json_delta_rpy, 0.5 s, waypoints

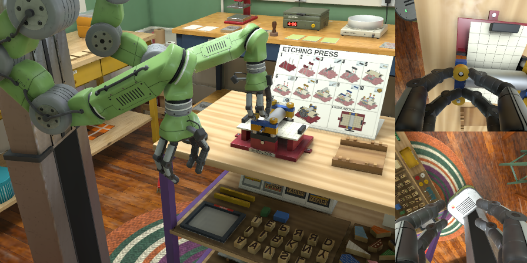R 342 -192 196, 0 0 -100, -65 -76 0, 48, tips 18 -32 146, 18 32 147, -18 32 146, -18 -32 147. L 476 290 138, 12 -3 -99, 27 96 0, 18, tips 18 16 147, 18 -18 146, -18 -4 143, -18 6 143. Base. Camera 594 -1029 715, -22 87 -43, 97 23 -4

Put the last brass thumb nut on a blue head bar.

{"right": {"position": {"x": 0.3, "y": -0.3, "z": -0.1}, "thumb": {"thumb_x": 0.0, "thumb_y": -0.5, "thumb_z": 0.0}, "index": {"index_x": 0.0, "index_y": 0.1, "index_z": -0.1}, "middle": {"middle_x": 0.0, "middle_y": 0.1, "middle_z": -0.1}, "ring": {"ring_x": 0.0, "ring_y": 0.1, "ring_z": 0.0}}, "left": {"position": {"x": -12.5, "y": -13.7, "z": -1.0}, "rotation": {"roll": 0.1, "pitch": 0.0, "yaw": -64.1}, "grip": 0.03, "thumb": {"thumb_x": 0.3, "thumb_y": -20.5, "thumb_z": -9.5}, "index": {"index_x": 1.0, "index_y": 28.0, "index_z": -13.0}, "middle": {"middle_x": 0.0, "middle_y": 16.0, "middle_z": -9.0}, "ring": {"ring_x": 0.0, "ring_y": -16.2, "ring_z": -8.2}}, "base": {"forward": -0.1, "left": 0.0, "turn_left": 0.0}}
